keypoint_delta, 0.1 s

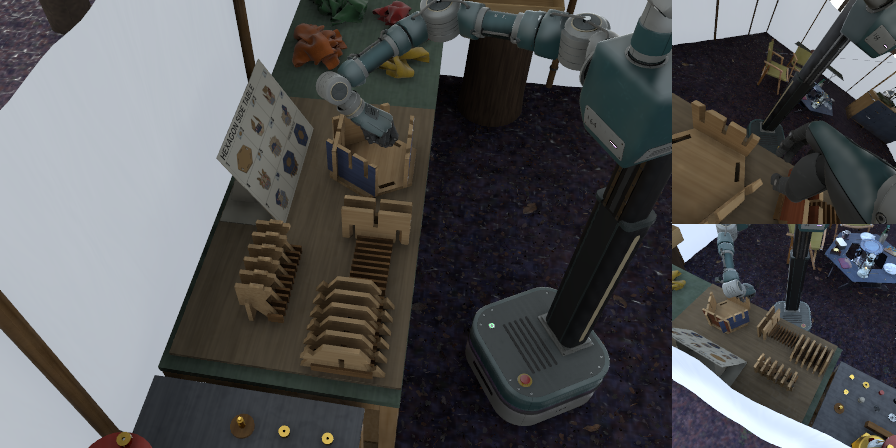R 70 1149 1209, 4 100 9, 98 -2 -18, 24, tips 15 28 124, 24 66 125, 6 67 125, -10 40 66, -21 39 60. Base. Camera 2191, -3 78 63, 100 4 0

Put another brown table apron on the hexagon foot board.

R503497496504501500495501502t500500500i500500500r500500500l500500500
